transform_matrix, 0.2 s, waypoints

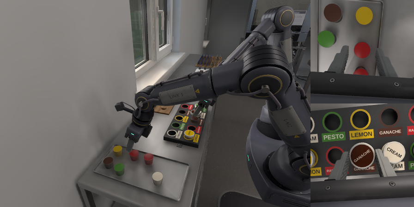R 436 -45 79, 42 0 -91, 1 -100 0, 46. L 621 277 87, 34 0 -94, 0 -100 0, 48. Base. Camera 335 729 556, 33 -81 -49, -93 -37 -3
right matrix: 0.909 0.007 0.418 0.436 0.006 -1.000 0.003 -0.045 0.418 0.000 -0.909 0.079; gripper: 0.046
left matrix: 0.940 0.000 0.341 0.621 0.000 -1.000 0.001 0.277 0.341 -0.001 -0.940 0.087; gripper: 0.048
base: 0.000 0.000 0.000

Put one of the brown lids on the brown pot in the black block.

right matrix: 0.907 0.008 0.421 0.437 0.009 -1.000 0.001 -0.045 0.421 0.003 -0.907 0.050; gripper: 0.044
left matrix: 0.940 0.001 0.341 0.621 -0.001 -1.000 0.004 0.276 0.341 -0.004 -0.940 0.044
base: 0.000 0.000 0.001
